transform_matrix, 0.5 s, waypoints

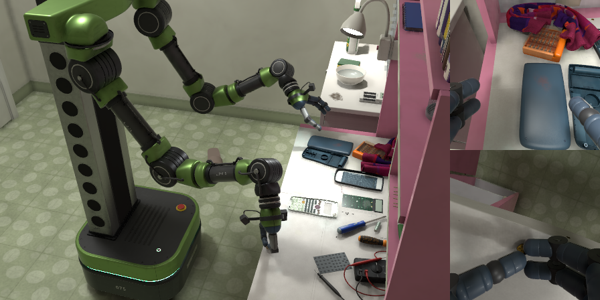R 672 -414 15, 2 -3 -100, -42 91 -4, 0, tips 0 -8 129, 12 7 131, -12 6 130. L 739 193 97, 79 -2 -61, -11 -99 -10, 94, tips 0 56 146, 12 -55 147, -12 -55 147. Camera 843 -1366 1064, -24 77 -59, 96 28 -3
right matrix: -0.908 -0.419 0.017 0.672 -0.420 0.907 -0.031 -0.414 -0.002 -0.035 -0.999 0.015; gripper: 0.000; thumb: 0.000 -0.008 0.129; index: 0.012 0.007 0.131; middle: -0.012 0.006 0.130
left matrix: 0.601 -0.106 0.792 0.739 -0.145 -0.989 -0.022 0.193 0.786 -0.102 -0.610 0.097; gripper: 0.094; thumb: 0.000 0.056 0.146; index: 0.012 -0.055 0.147; middle: -0.012 -0.055 0.147

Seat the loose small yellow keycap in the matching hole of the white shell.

right matrix: -0.811 -0.585 0.019 0.688 -0.586 0.810 -0.027 -0.351 0.000 -0.033 -0.999 0.038; thumb: 0.000 -0.007 0.129; index: 0.012 0.006 0.130
left matrix: 0.601 -0.106 0.792 0.739 -0.144 -0.989 -0.022 0.193 0.786 -0.101 -0.610 0.097; gripper: 0.093; index: 0.012 -0.055 0.146; middle: -0.012 -0.055 0.146
